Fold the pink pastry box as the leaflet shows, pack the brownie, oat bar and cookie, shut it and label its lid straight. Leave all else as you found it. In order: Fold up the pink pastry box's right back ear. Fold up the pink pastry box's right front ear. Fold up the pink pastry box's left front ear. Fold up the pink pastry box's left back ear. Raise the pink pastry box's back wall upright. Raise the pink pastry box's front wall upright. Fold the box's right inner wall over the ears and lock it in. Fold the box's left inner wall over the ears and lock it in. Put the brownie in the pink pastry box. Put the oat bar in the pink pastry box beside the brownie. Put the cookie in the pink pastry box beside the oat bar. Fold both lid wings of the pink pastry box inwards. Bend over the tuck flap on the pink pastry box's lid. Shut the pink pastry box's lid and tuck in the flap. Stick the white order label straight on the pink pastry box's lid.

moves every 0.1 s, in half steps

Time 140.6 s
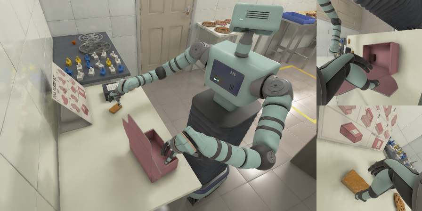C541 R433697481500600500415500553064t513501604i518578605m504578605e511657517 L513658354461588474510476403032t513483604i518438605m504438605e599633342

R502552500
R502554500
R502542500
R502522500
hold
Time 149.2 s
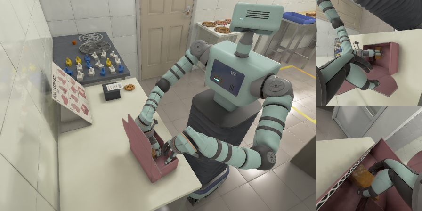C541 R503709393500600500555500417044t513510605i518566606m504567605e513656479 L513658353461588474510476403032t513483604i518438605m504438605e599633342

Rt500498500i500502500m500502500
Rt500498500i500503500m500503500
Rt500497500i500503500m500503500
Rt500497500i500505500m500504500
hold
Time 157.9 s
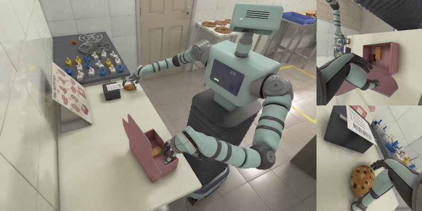C541 R450711546495600502407495537081t513483600i518594601m503595602e544654560 L513658354461588474510476403032t513483604i518438605m504438605e599633342

Ri500496503m500495503
Ri500497503m500495503
Rt500502501i500495503m500495502
Rt500503502i500494503m500494501
Rt500504503m500494500
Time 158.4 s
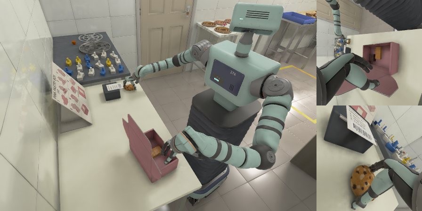C541 R450711546495600502407495537081t513486602i518587605m504587605e544654560 L513658354461588474510476403032t513483604i518438605m504438605e599633342

Rt500505502i500496501
Ri500499501m500495500
Rt500505502i500497501m500499500
Rt500509503i500494502m500498501
Rt500509503m500498500
hold
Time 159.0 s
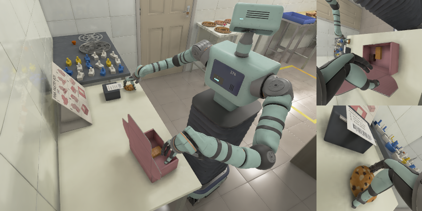C541 R450711546495600502407495537081t513488603i518586605m504585605e544654560 L513658354461588474510476403032t513483604i518438605m504438605e599633342

hold
R502494500
R502490500
R502484500
R504480500
R504484500i500496500
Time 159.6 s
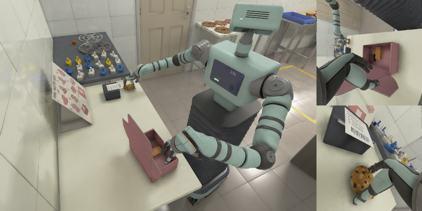C541 R450709546495600502407494537077t513494604i518582606m504584605e544654560 L513658354461588474510476403032t513483604i518438605m504438605e599633342

Rt500506501i500495500m500497500
Rt500505501m500496500
Rt500499499i500503499m500498500
Rt500501499i500500499m500495500
Rm500495500
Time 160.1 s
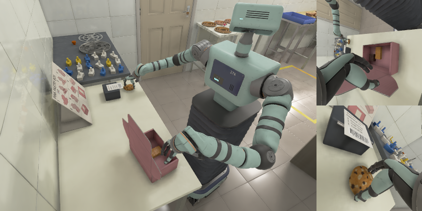C541 R450708546495600502407495537067t513498605i518578606m504578605e544653561 L513658354461588474510476403032t513483604i518438605m504438605e599633342

Rt500503499i500497499m500495500
Rt500504500i500496500m500495500
Rt500505500i500495500m500495500
Rt500506500i500495500m500495500
Rt500505500i500495500m500495500
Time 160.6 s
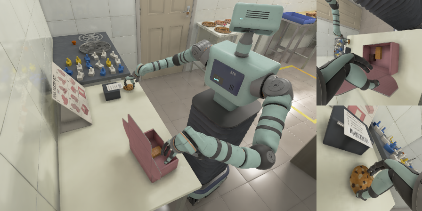C541 R450708546495600502407495537054t513505604i518572605m504571605e544653561 L513658354461588474510476403032t513483604i518438605m504438605e599633342

Rt500505500i500495500m500495500
Rt500505500i500495500m500495500
Rt500505500i500495500m500495500
Rt500505500i500495500m500495500
Rt500499500i500503500m500504500
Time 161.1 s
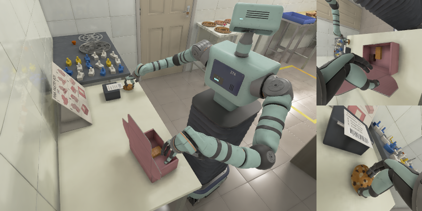C541 R450708546495600502407495537040t513511604i517564605m504563605e544653561 L513658354461588474510476403032t513483604i518438605m504438605e599633342

R502492500t500492500i500510500m500513500
R502488500t500486500i500516500m500518500
R504490500500486500500t500484500i500517500m500518500
R504494502500470500500t500483497i500517497m500517498
R504494504500464500500t500483494i500516494m500516495
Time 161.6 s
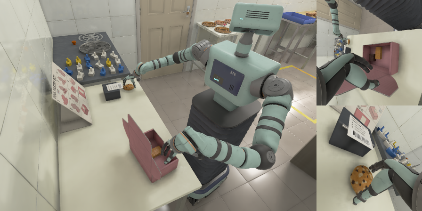C541 R450707546495600501403495523081t513490603i518589604m504589604e544650563 L513658354461588474510476403032t513483604i518438605m504438605e599633342

R504496504500464500500t500487494i500512494m500512495
R504496504500462500500i500508495
R504496502500462500500i500505496
R504496502500462500500i500503497
R504496502500462498500i500503497
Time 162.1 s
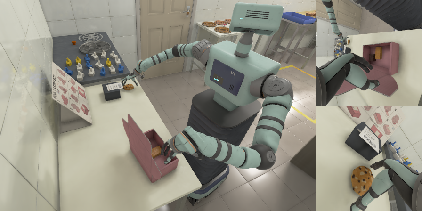C541 R451707547495600500401495486081t513480599i517595602m504598600e542639569 L513658354461588474510476403032t513483604i518438605m504438605e599633342

R504496504500462498500t500500499i501503497
R504496504500462500500i501503497
R504496504500464500500i500503497
R502494502500462500500i500503497
R504494502498462500500i500503497
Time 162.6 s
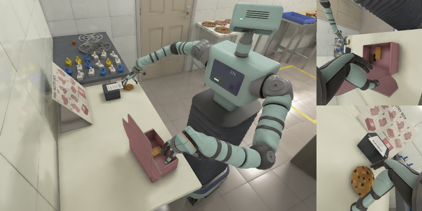C541 R451707548496600499412496453081t513480598i517595602m504598600e539634570 L513658354461588474510476403032t513483604i518438605m504438605e599633342

R504496502498462500500i500503497
R504496502500460500500i500503497
R504496500502462500500i500503497
R504498500500462500500i500503497
R504496502500462500500i501503497
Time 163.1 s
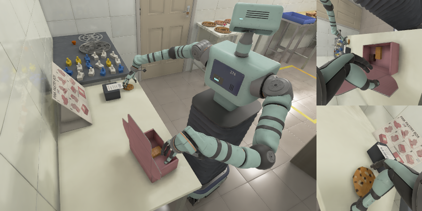C541 R451707548497600496435495424081t513480598i517595602m504599600e535641564 L513658354461588474510476403032t513483604i518438605m504438605e599633342

R504496502500476500500i501503497
Ri500503497
Ri500503497
R502494500502500500500i500503497
R502496500i500503497
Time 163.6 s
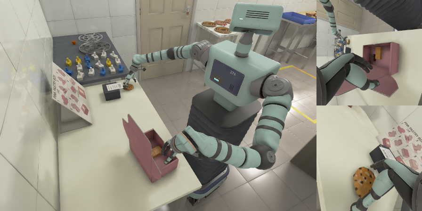C541 R451707549497600497441496420081t513480598i517595602m504599600e533642563 L513658354461588474510476403032t513483604i518438605m504438605e599633342

R496504496i500503497
R485510493i500503497
R483512491i500503497
R487510493i501503497
R496508496i501503497
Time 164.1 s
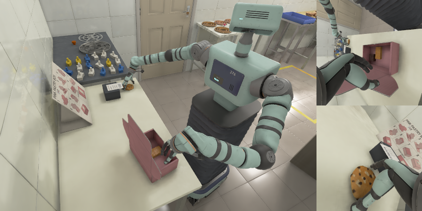C541 R448710547498600497441496420081t513480598i518595602m504599600e529644558 L513658354461588474510476403032t513483604i518438605m504438605e599633342

R500506498i500503497
Ri500503497
Ri500503497
R502496500i500503497
Ri500503497
Rt500501501i500501500m500498501
Rt500504503i500490504m500495503
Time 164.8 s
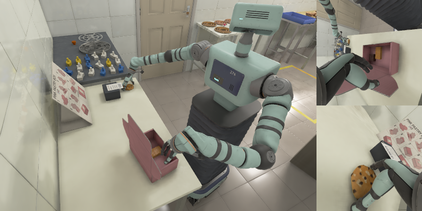C541 R447711547497600497441496420081t513481599i517595602m504597601e528645557 L513658354461588474510476403032t513483604i518438605m504438605e599633342

hold
Rt500504502m500495503
Rt500504502i500495501m500495503
Rt500505503i500501500m500495502
Rt500501500m500495501
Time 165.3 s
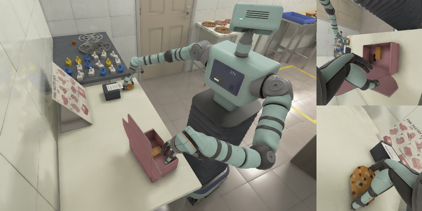C541 R448711547497600497441496420081t513485601i517587605m504589605e528645557 L513658354461588474510476403032t513483604i518438605m504438605e599633342

Rm500495500
Rm500495500
Rm500495500
Rt500511504i500497501m500499500
Rt500516506i500494502m500499501
Rm500498501
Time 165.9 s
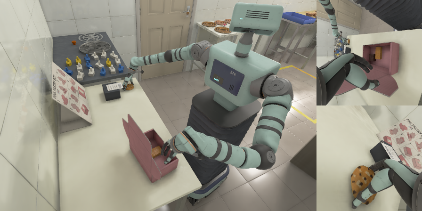C541 R448711547498600497441496420081t513488602i518587605m504588605e528645557 L513658354461588474510476403032t513483604i518438605m504438605e599633342

Rt500512504i500493502m500495501
Rt500509503
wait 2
R504494500
R506490502
R512482505
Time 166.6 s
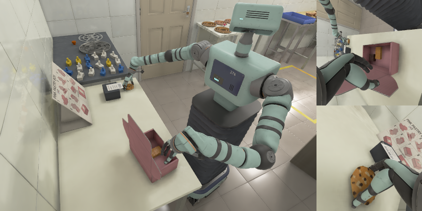C541 R448711547498600497441496420081t513488603i518586605m504587606e529644558 L513658354461588474510476403032t513483604i518438605m504438605e599633342

R518478507
R516484503
hold
hold
hold
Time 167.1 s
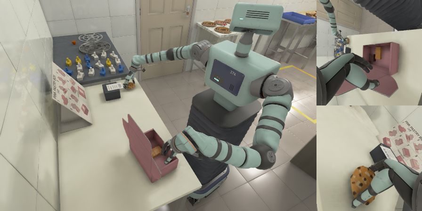C541 R450708548497600497441496420081t513488603i518586605m504587606e532643561 L513658354461588474510476403032t513483604i518438605m504438605e599633342

R512478505 L518500499506486500500
R525460508 L534502498510472497500
R530456506 L540502497512468497500
R528458498 L540502495512466497500
R528466476 L536504496512466497500
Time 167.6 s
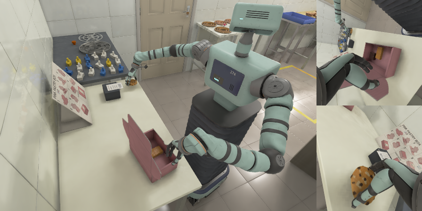C541 R456699548497600497441496420081t513488603i518586605m504587606e540636569 L522659353471592473535484408032t513483604i518438605m504438605e610636338

R529474448 L534506496514468497500
R529480422t499510503 L536504496514468497500
R532484404 L538504495512468497500
R533486398498498500500 L538504495512468497500
R533488396 L538502495512468497500
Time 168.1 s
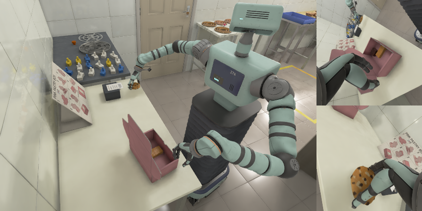C541 R463695528497600497441496419081t512487602i518586605m504587606e542632572 L530661352480595476559492420032t513483604i518438605m504438605e620638336

R531488396 L536504496512468495500
R531488396 L536504496514468495500
R531488396 L536504496514466497500e542508499
R531488396 L538504497512466497500
R531488396 L538504495512468497500
